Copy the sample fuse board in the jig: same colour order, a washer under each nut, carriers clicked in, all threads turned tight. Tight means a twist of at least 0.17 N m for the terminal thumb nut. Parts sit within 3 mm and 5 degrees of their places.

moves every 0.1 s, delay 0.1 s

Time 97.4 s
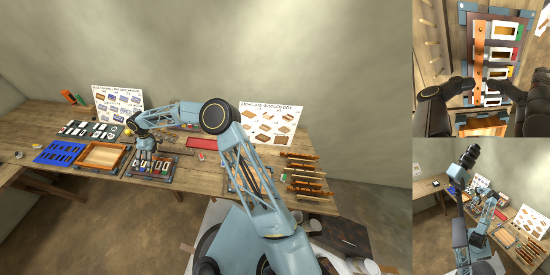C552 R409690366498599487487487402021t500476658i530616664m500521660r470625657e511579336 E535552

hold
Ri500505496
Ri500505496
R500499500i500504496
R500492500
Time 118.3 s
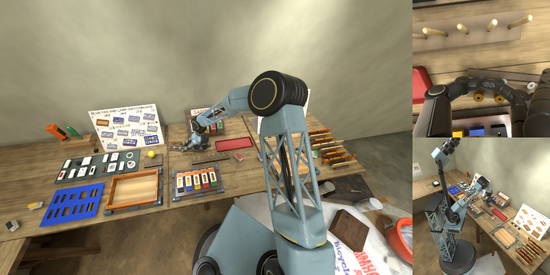C552 R487706389496600500400496496000t500488658i530624658m500508660r470620661e548554332 E535552

Rt500501499i500497503m500498499
R501499499t500497499i500501499m500504499
R501498499t500492501i500504496m500510500r500509493
Rt500491500i500505496m500511500
hold
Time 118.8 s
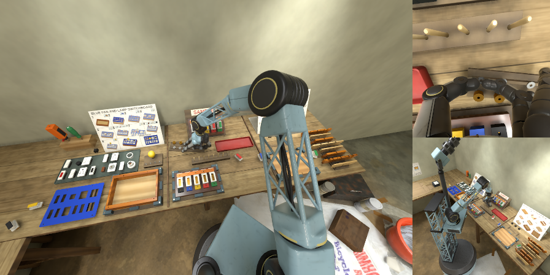C552 R487705389496600501400496496006t500483658i530622659m500513660r470616664e548554331 E535552

hold
Rm500502500r500505496
R500497499
R500492499
R501488499r500501499
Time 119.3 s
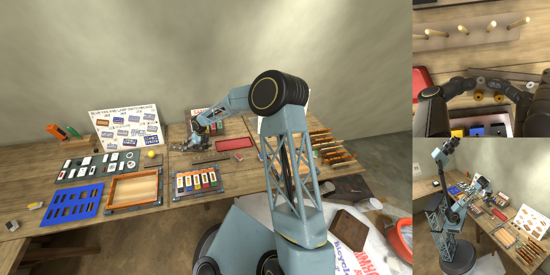C552 R487704389496600501400496496018t500478658i530625657m500519660r470624657e548553331 E535552

R501487499499500500500
R501489499
R500493500
R500496500
hold
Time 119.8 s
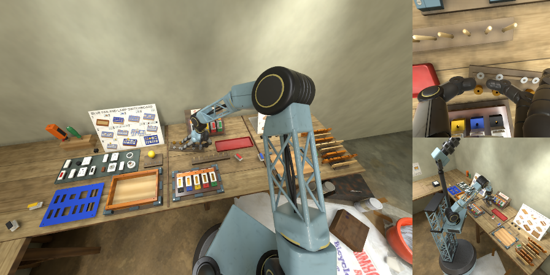C552 R487699389496600500400496496018t500478658i530625657m500519660r470625657e549551329 E535552

hold
R501500499
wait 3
R501504501500496500500
R501508501500493499500
R501513501500495500500
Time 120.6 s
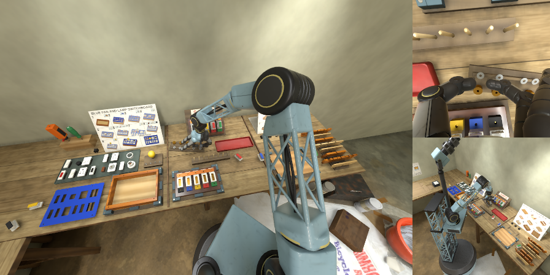C552 R487700390497600499400497493018t500478658i530625657m500519660r470625657e550551330 E535552

R500515500501497500500
R501513500
R500507499
R501503499
hold
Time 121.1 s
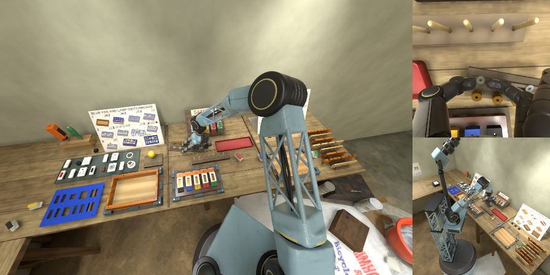C552 R487706390497600500401497488018t500478658i530625657m500520660r470625657e548555332 E535552

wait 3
R501500500
R501501500
hold
R501501499
R500501499
R500502499
hold
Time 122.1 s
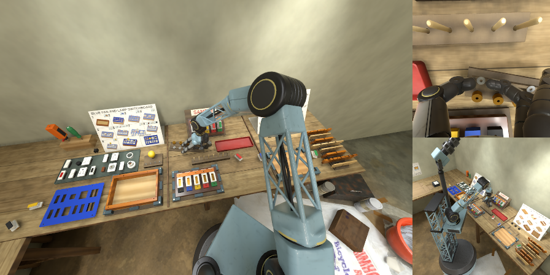C552 R487707390497600500401497488018t500478657i530625657m500520660r470625657e548555333 E535552

Rt500503501m500497500
Rt500504501m500495500
R500501499t500504501
Rt500504500m500495500
Rt500499500m500499500
Rt500500499i500499501m500497498r500498501
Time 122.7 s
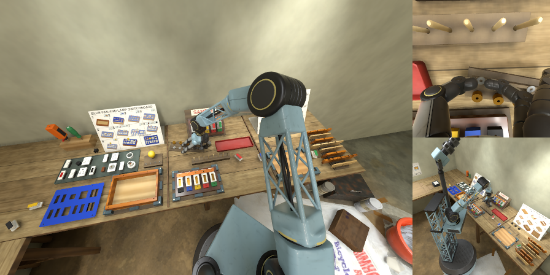C552 R487706390497600500401497488011t500481658i530625657m500516661r470625657e548555333 E535552

Rt500502498i500495505m500494496r500493506
R501501499i500492507r500493506
Rt500503499i500492507m500494497r500492506
Ri500492506r500492506
R502500500i500491506r500492506
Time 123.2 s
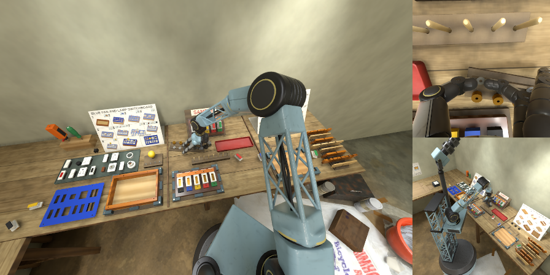C552 R487707390497600500401497488011t500481657i530618663m500515660r470617663e548555332 E535552

Ri500493505r500492505
Ri500492505r500492505
R500498499i500492505r500492505
R500491499499501501500i500495503r500492505
R500480498499500501500i500495502r500493504
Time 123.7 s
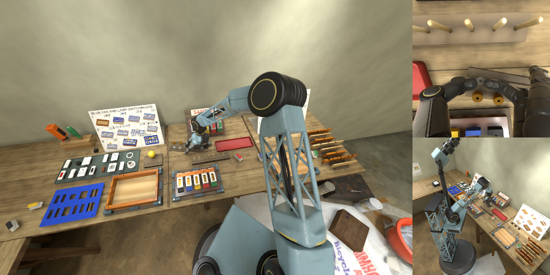C552 R487706390497600500401497488011t500480658i530605671m500515660r470605671e548555332 E535552

R499466495499496501500
R494459490499491500500t500504498i500496502
R490464482499485500500i500495502r500498501
R485475474498478500500
R482486466497470500500
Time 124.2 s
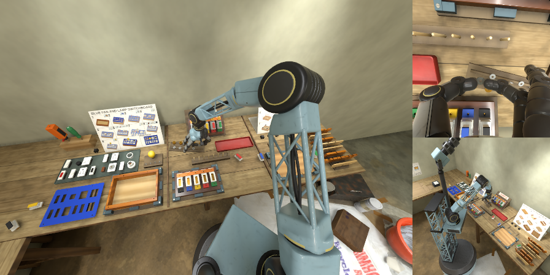C552 R484690385496600498403496476011t500480658i530599675m500515660r470599675e552546326 E535552

R480494461497465500500i500498501r500499500
R479498459497464501500
R478499458496464501500
R478500458496464502500m500495498r500498501
R477500458496464502500
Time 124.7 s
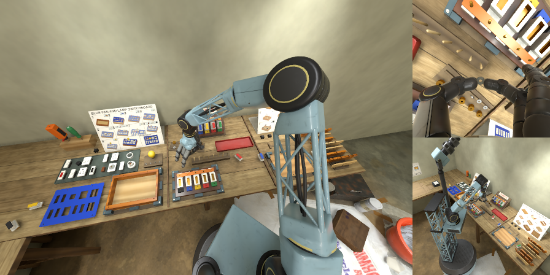C552 R473686363500600491441493420011t500480658i530595676m500515660r470597676e553545326 E535552

R477500458495464503500
R478500459495465504500
R481500463496468504500
R484502468496473503500
R487508476497480502500
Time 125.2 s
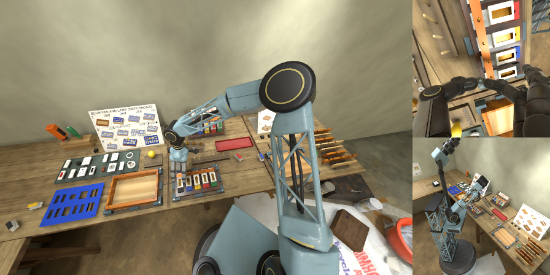C552 R461686341502599485501485401011t500481658i530595676m500515660r470595677e551550329 E535552

R492515484498487502500
R497519491498493502500
R500518496
R500513499
R500506499
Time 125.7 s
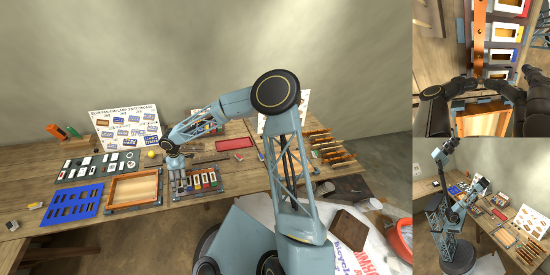C552 R458694335503598482519482403011t500481658i530594676m500515660r470595677e548556333 E535552

R501502499
hold
R501501500
hold
hold
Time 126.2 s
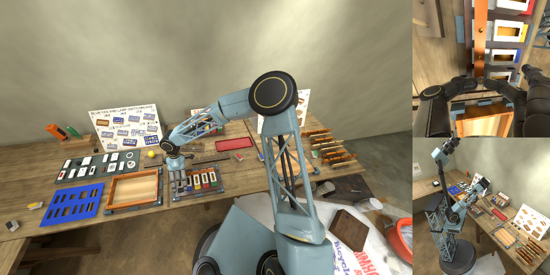C552 R458696335503598482518482403011t500481658i530594676m500515660r470595677e548557334 E535552

hold
R500501500501500500500
R498502500501500499500
R498503499501500499500
R499505499
R501505499
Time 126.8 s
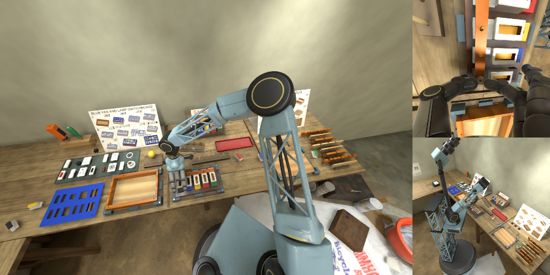C552 R457697335503599483518483403011t500481658i530594676m500515660r470595677e546557333 E535552

R501505500
R500504499
R500504499
R501500500
hold
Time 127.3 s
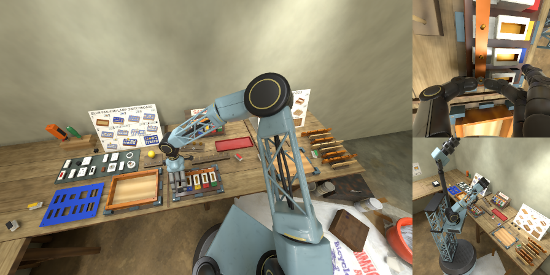C552 R457699335504599483518483403011t500481658i530594676m500515660r470595677e545558334 E535552

hold
hold
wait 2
R500500499
hold
R500500498
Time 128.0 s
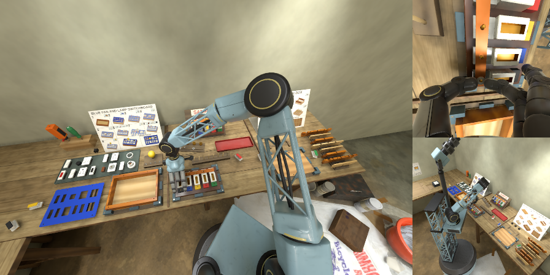C552 R457699335503599483518483403011t500481658i530594676m500515660r470595677e545558334 E535552

hold
hold
hold
hold
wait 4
Rt500502499m500496498
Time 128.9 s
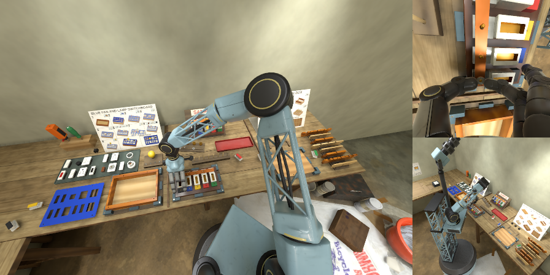C552 R457699335503599483518483403011t500481658i530594676m500515660r470595677e545558334 E535552

Rt500501500m500499500
Rt500499500m500501500
hold
Rt500498500m500502500
Rt500498500m500503501
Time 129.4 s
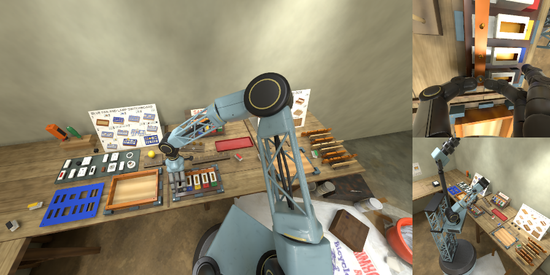C552 R457699335503599483518483403011t500480658i530594676m500515660r470595677e545558334 E535552

Rt500497500m500505501
Rt500499500
Rm500505501
hold
R501497499m500504501
R501490499501500501500
R501484499503500501500i500506497r500505497
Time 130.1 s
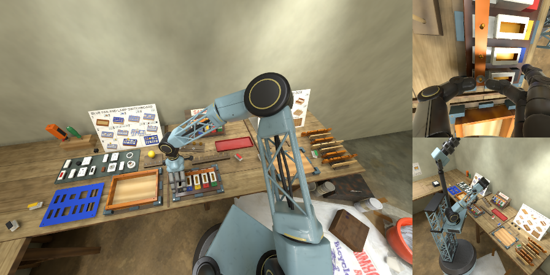C552 R457698335503599483518483403018t500478658i530594676m500520660r470595677e545558334 E535552

R501483499505500501500i500516491m500499500r500517491
R500486499506500501500i500520489r500517491
R501491499504500501500i500519488r500516490
R501495499503500500500i500514489r500514489
R501498499i500509492r500511491
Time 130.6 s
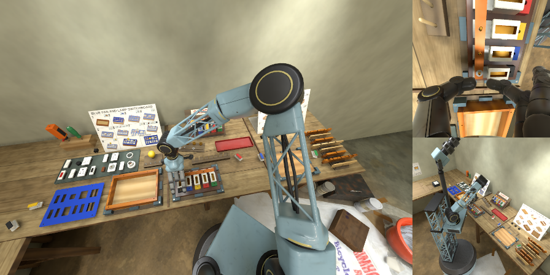C552 R457691335501600491518491402019t500478658i530616664m500520660r470614666e546549328 E535552

Ri500506495r500508493
hold
hold
Rr500501499
R501500500
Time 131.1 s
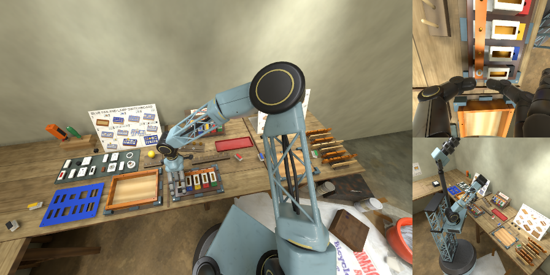C552 R457691335502600492518492402019t500478658i530624657m500520660r470624657e545548327 E535552

R501500503t500498500i500500499m500502500
R500500511
R498500524500501501500i500501499
R496501542501501501500
R496501554502502500500
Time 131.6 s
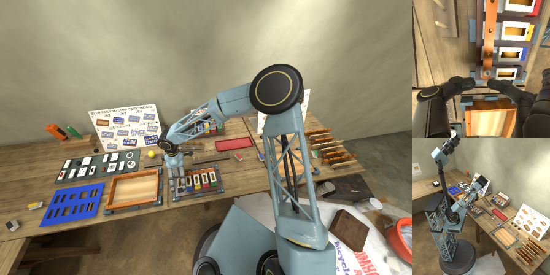C552 R456691345501600492518492402022t500476658i530625656m500522660r470624657e546552330 E535552

R495501561502502500500
R495501563502502501500
R495501564503502501500
R494501563503502501500
R494500562503502500500
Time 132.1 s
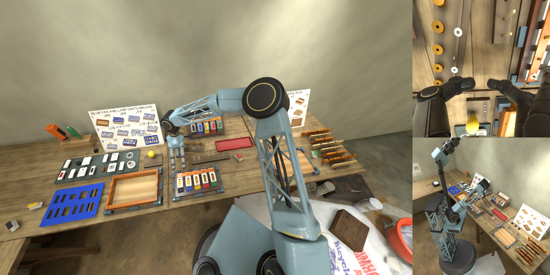C552 R452691379500600495514495401022t500476658i530625657m500522660r470624657e544566338 E535552

R496501557503502500500
R496503544
R497507529503501501500
R499512516
R500514507
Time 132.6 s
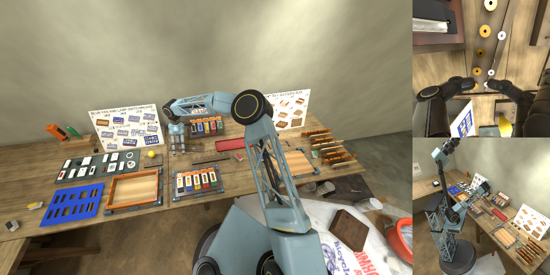C552 R450694400500600497512497401022t500476658i530625657m500522660r470624657e539578342 E535552

R500511501
R500506500
R500502499
hold
hold
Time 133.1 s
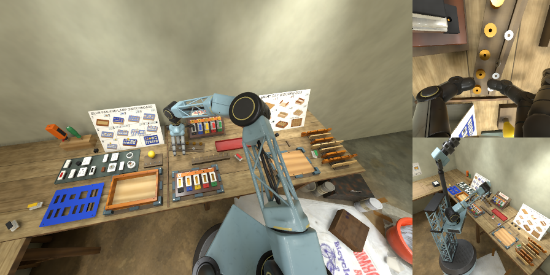C552 R450697401500600498512498401022t500476658i530625657m500522660r470624657e538579343 E535552

hold
hold
R500507500e497510503
R500514500e494513504
R501516500e494513504
R501513499e495512504
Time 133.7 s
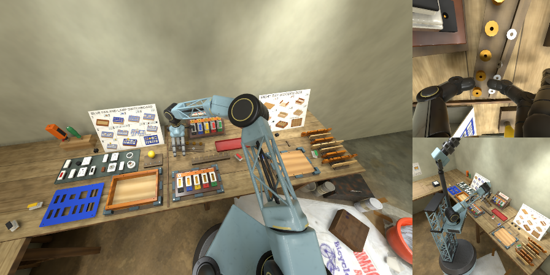C552 R450701401500600498512498401022t500476658i530625657m500522660r470624657e538581344 E535552

R501510498e496510503
R501507499e496508502
Re497505501
R501501500
Rt500503500m500498500
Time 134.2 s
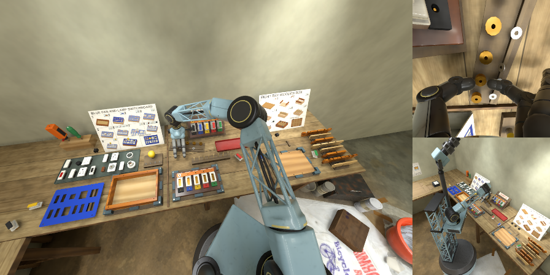C552 R450705401500600498512498401022t500476658i530625657m500522660r470624657e537584345 E535552

Rt500506500m500495500
Rm500495500
Rt500500499m500498499
Rt500502498i500496503m500495497r500497503
Ri500493506r500493506
Ri500493506m500494497r500493506
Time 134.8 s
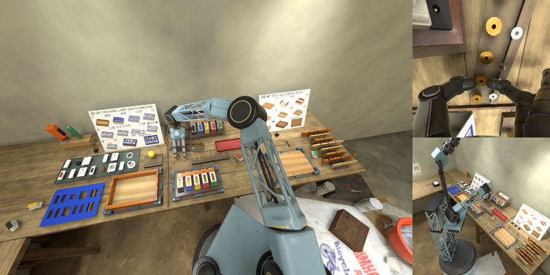C552 R450705401500600498512498401018t500478658i530623658m500520660r470623658e537584345 E535552

Ri500494505r500494505
Ri500493505m500495498r500495504
Ri500494504
hold
R501498499
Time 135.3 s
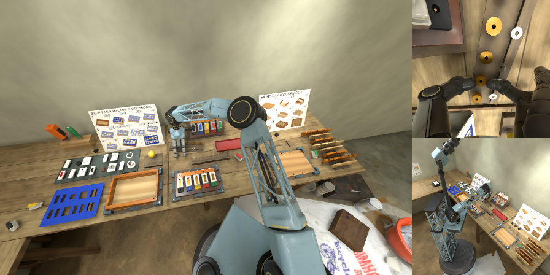C552 R450705401500600498512498401018t500478658i530613666m500519660r470615665e537584345 E535552

R501490499i500498501
R501480498
R501468493t500504498i500498502m500495498r500498501
R502461484500500499500i500495503r500496503
R504464470500499499500i500493504m500496498r500495503
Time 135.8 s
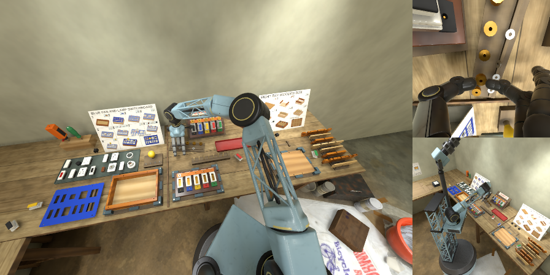C552 R450698400499600498512498401017t500478658i530610668m500518660r470614666e539579343 E535552

R505474456i500492505m500495498r500493504
R507486444499498500500t500505498i500493504m500494497r500494504e513470487
R507493436499497500500i500493504m500493497r500492504
R507498432499497500500t500506497i500494503m500492496r500493504
R507499431499498500500i500495502m500491496
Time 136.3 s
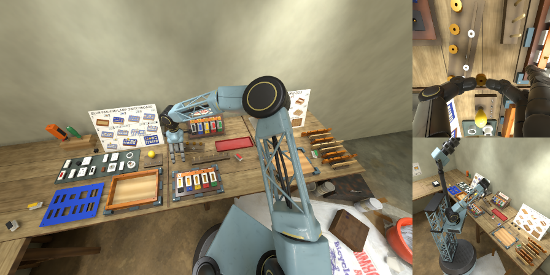C552 R453686375500600499515499401016t500479658i530600674m500519660r470605672e545560335 E535552

R507499432498498500500r500495503
R507499436498498500500t500507497m500490496r500496502
R506501447499498500500
R504504460499498500500
R503510476
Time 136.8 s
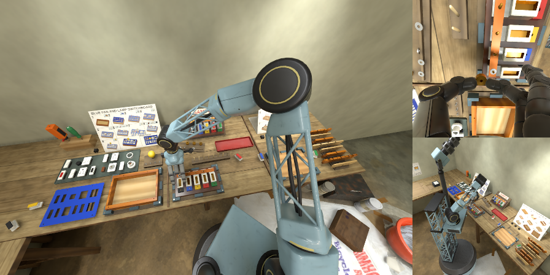C552 R456686342500600499518499402016t500479658i530595676m500519660r470597676e546544324 E535552

R502515488t500505497m500491496r500499500
R501513495i500499501m500492496
R501508498t500503498i500501500m500495497
R501503499i500503499r500503499
R501501500i500505498r500505498
